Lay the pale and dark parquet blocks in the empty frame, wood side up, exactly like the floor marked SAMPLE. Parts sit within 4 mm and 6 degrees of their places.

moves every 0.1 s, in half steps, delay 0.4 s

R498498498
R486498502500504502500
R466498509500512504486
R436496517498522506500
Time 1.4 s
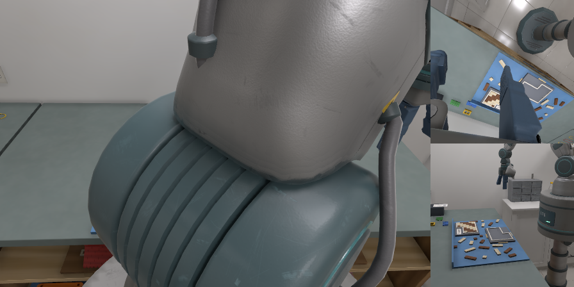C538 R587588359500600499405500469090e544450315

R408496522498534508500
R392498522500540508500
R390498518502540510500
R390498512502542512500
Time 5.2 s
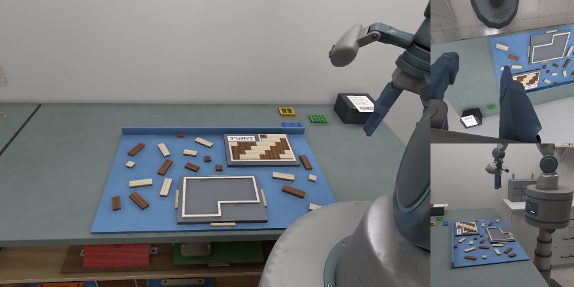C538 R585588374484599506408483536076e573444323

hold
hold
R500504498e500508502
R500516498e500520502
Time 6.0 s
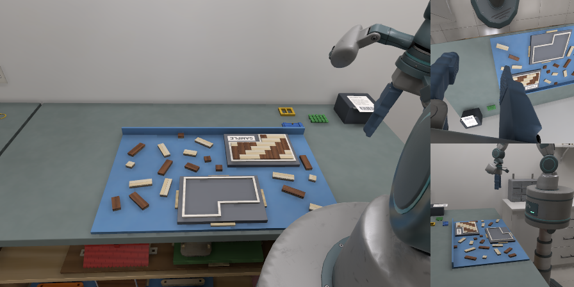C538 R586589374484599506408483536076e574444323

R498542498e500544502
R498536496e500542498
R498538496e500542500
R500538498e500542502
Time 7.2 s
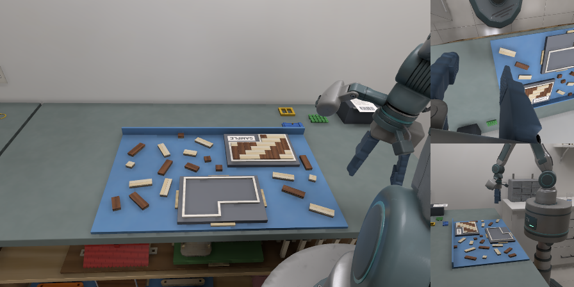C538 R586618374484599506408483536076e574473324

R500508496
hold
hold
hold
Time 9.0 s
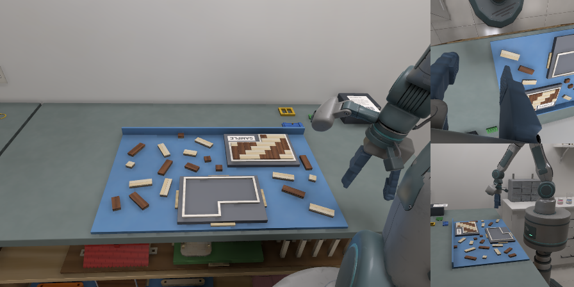C538 R586625374484599506408483536076e570487316

Re486534472
Re486536472
Re486536472
Re488536474
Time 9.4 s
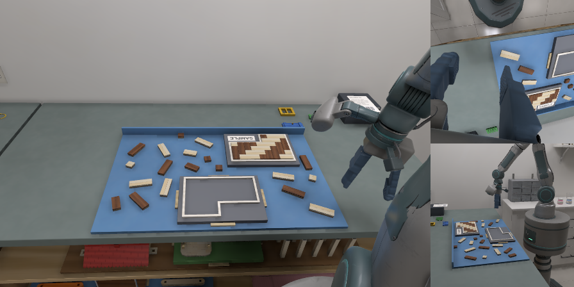C538 R586625374484599506408483536076e568492311

Re488536476
Re488536478
Re490536478
R498500498e490538480
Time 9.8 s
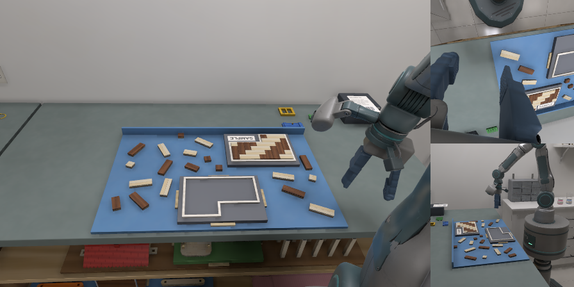C538 R586625374484599506408483536076e564501303

Re490538480
Re492532484
Re494526488
Re496520492
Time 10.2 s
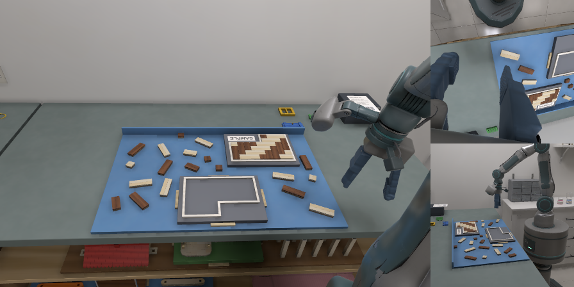C538 R586625374484599506408483536076e562507299

Re498516494
hold
R500500496
hold
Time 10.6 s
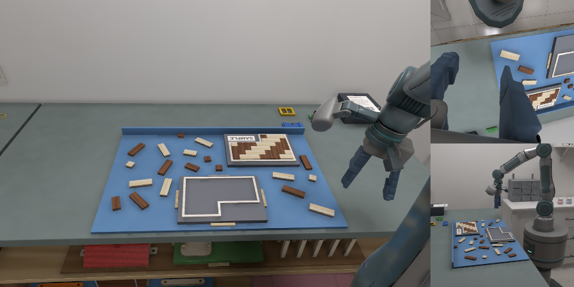C538 R586625374484599506408483536076e560515295

hold
hold
R474522502500500500487
R450548505
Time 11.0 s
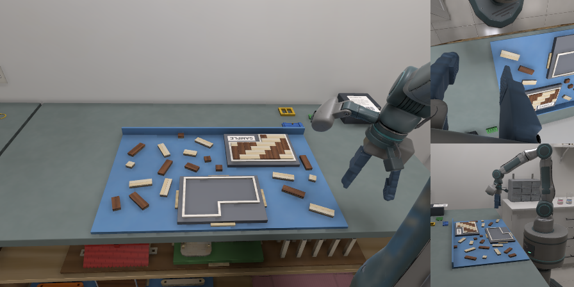C538 R586626374484599506408483536076e560516295

R434564509
R434566509
R448552505
R466532503502500502500
R482512502
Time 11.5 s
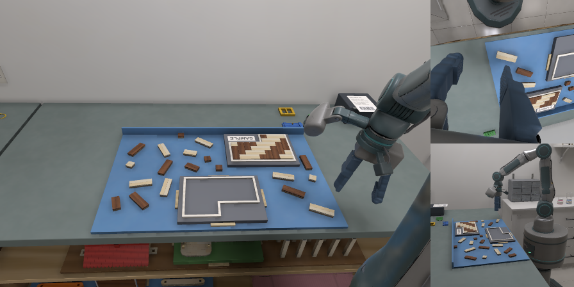C538 R581631375484599505408484536063e560516297

R494502498
hold
hold
hold
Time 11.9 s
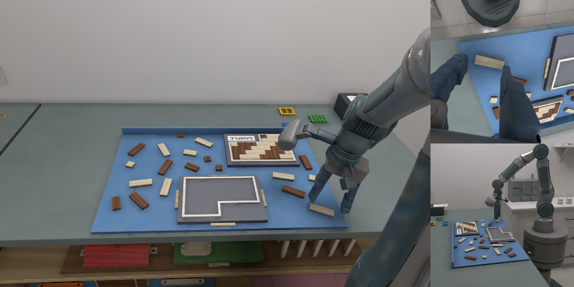C538 R570643377484599505408483535063e560517303

hold
hold
R502498498
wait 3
R498508498
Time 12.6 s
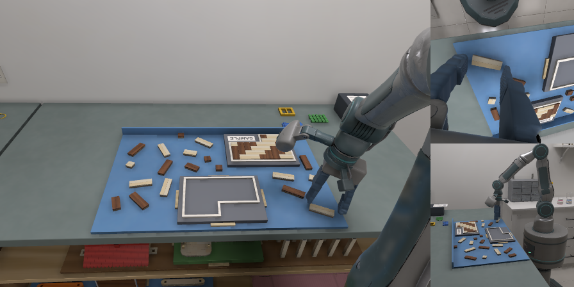C538 R569643377484599506408483536063e560517303

R496516498
R496518498498500500500
R498516500
R498512500
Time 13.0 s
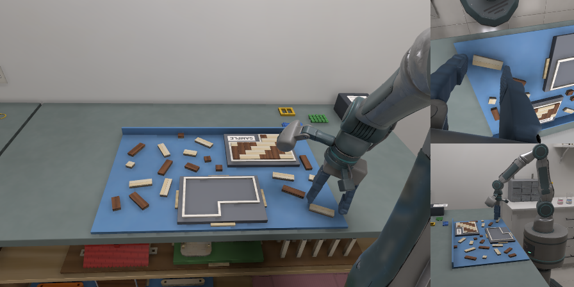C538 R570643377484599506408483536063e561517303

R498506498
hold
hold
R500498498502500500495
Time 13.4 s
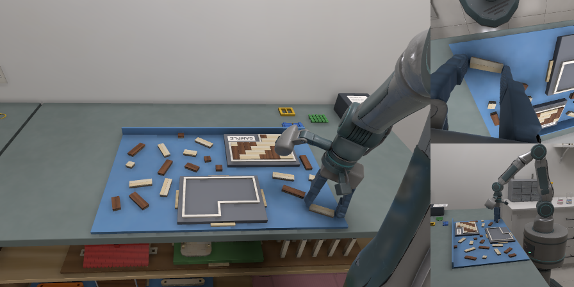C538 R569647377484599505408483536063e561518307

hold
hold
hold
hold
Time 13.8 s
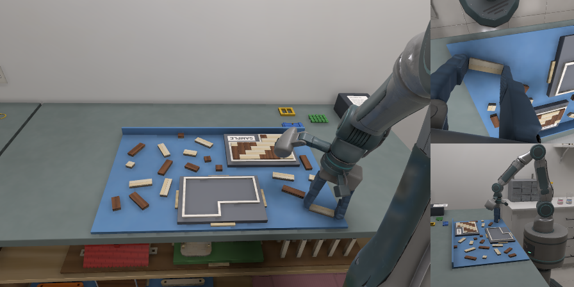C538 R569648377484599505408483536063e562518307

hold
R498486498
R494474496
R474464494500496500500
R446462493500492500500
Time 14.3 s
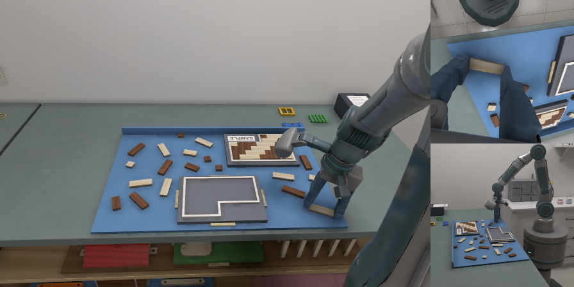C538 R569648377484599505408483536060e562518307

R416472491500486500500
R394484488500484500500
R386494486500482502500
R384498484500482502500
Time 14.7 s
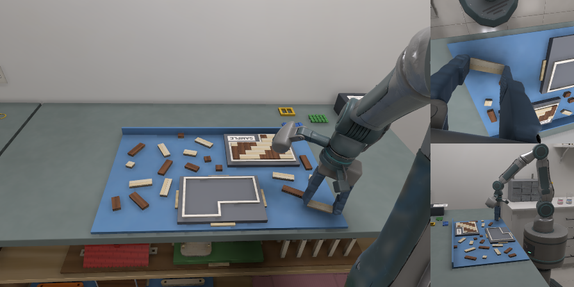C538 R563641376484599505407483533060e559517301

R386498484500482502500
R384498486500482502500
R384498486500484504500
R384498486498484504500
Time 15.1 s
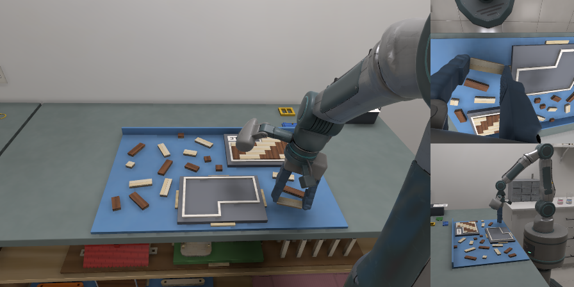C538 R540640374484599503404484521060e555516297

R386498486500482504500
R388500486500482504500
R398500488500484504500
R416502491498488502500
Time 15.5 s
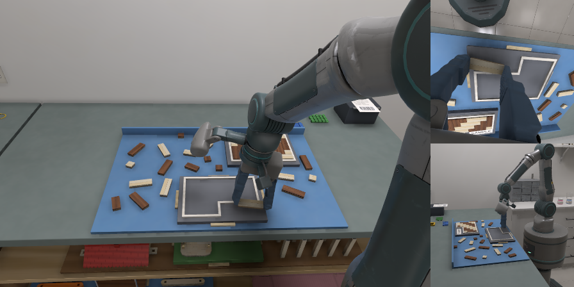C538 R519640371484599501402484510060e552516299

R440502493500492502500
R464502495500494504500
R484500496
R496500498
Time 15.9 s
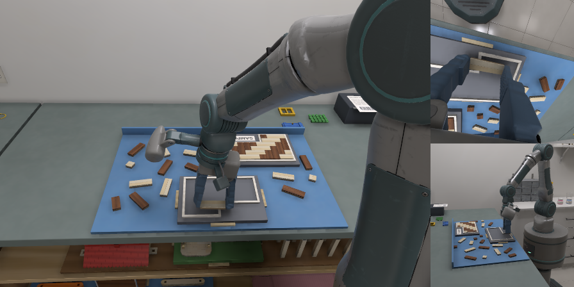C538 R494640369484599499401484497060e544518305

hold
hold
hold
hold
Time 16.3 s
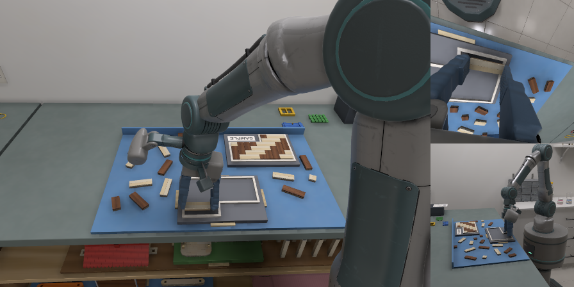C538 R489641368483599498402483495060e542518306

hold
R504498500
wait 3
R500502496
R500508496502498498500
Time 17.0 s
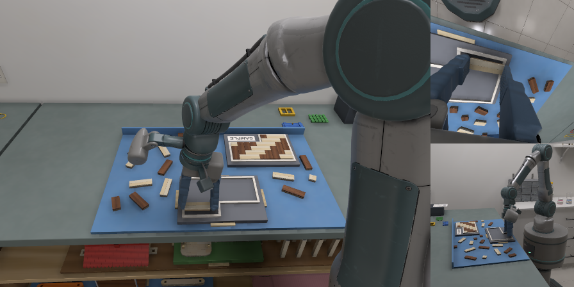C538 R489641368483598498402482495060e542518307

R500512496
R500510498
R500504498
R500500498500500500504
hold
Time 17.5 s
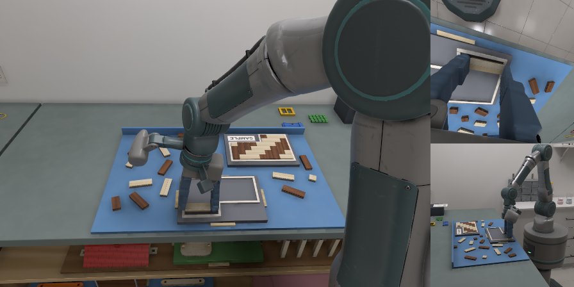C538 R489642368483599498402483494060e542519307

hold
hold
hold
hold
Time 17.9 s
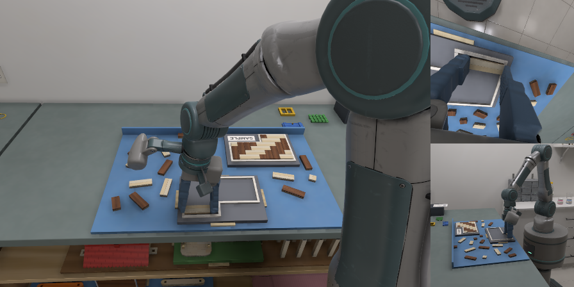C538 R489644368484599499402484494060e541519308

R502486498
R498476502
R484476518500490500500
R465482539500476500500
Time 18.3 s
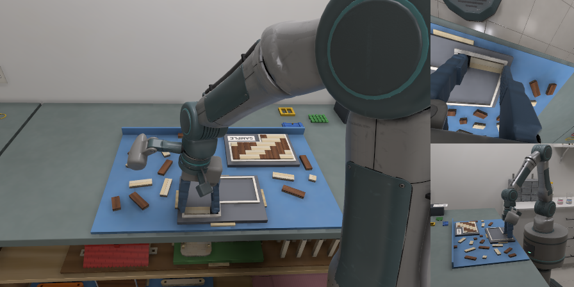C538 R489644368484599499402484494064e541519308

R447492565498464500500
R433496581500454502500
R426498589500450502500
R427496587500450502500
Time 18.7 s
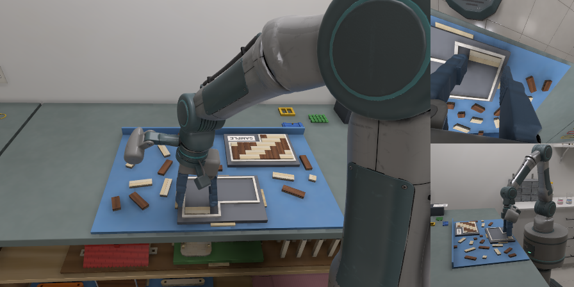C538 R486640371484599498402484489064e541519308

R427496587500450502500
R427496587502450502500
R426498589502452502500
R427498587502452502500
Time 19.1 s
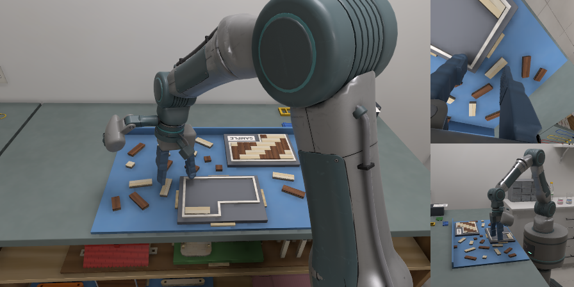C538 R470639391486599490414483453064e527529328

R435504577500456502500
R445508563500464502500
R463512545502476502500
R478512528502486502500
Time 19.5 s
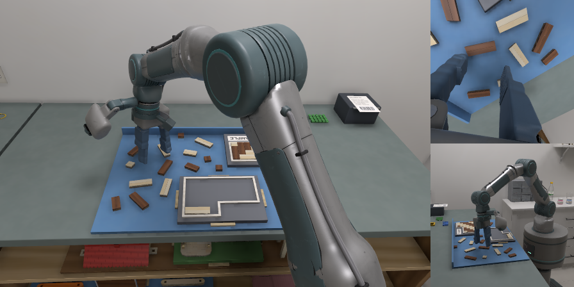C538 R456639408489598486433483427064e517541341

R492506512502494500500
R500500502502498500500
R502496498
hold
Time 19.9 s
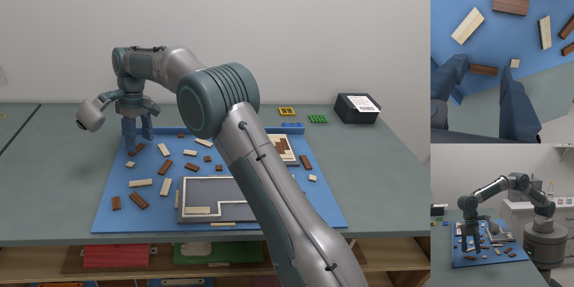C538 R445642420492598484453482414064e506560354

R502500500
R502508498
R502516498
R500518498
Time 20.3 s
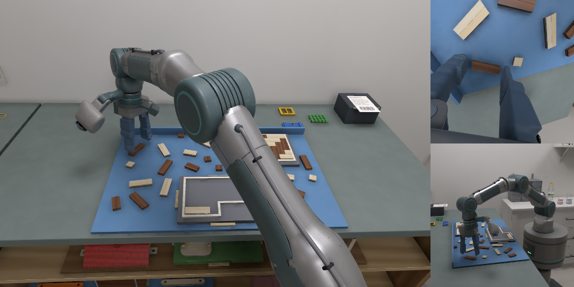C538 R444643421493598484455483413064e505563355

R500516498
R502512498
R504506498
hold
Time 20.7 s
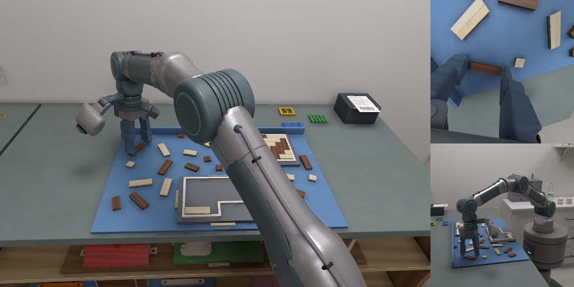C538 R444646421493598484455483413064e505563356

hold
R502496498500500500494
hold
hold
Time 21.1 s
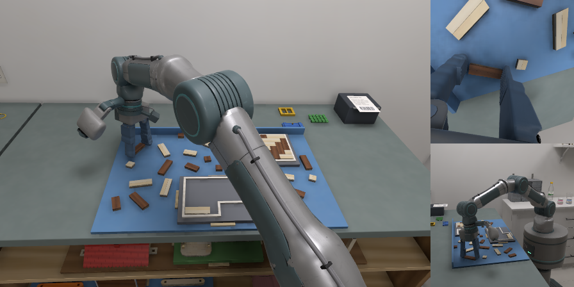C538 R444648421493598484455483413064e504564356

R502498498
hold
hold
R502486498
R506474494
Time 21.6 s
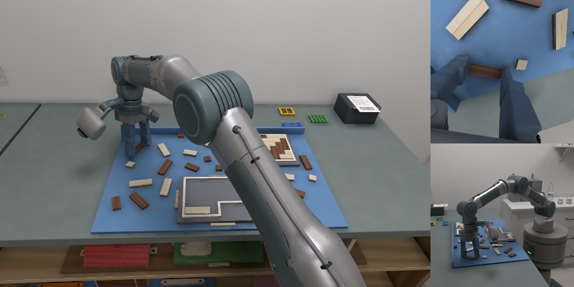C538 R444648421493598484455483413060e504564356

R522462478500494500500
R543460459500488500500
R563468437500482500500
R577482421500476500500
R583492413500474500500
R586496411500474500500
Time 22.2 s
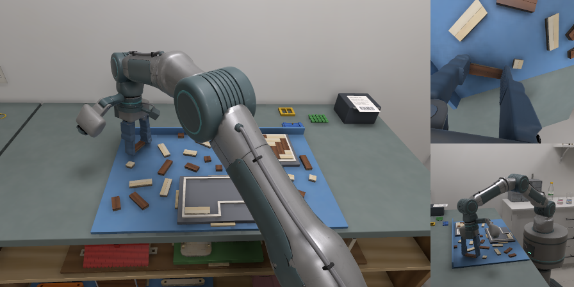C538 R446644419493598484456482412059e506560354

R585498413498474500500
R585496413498474500500
R585496413498474498500
R583498415500474498500
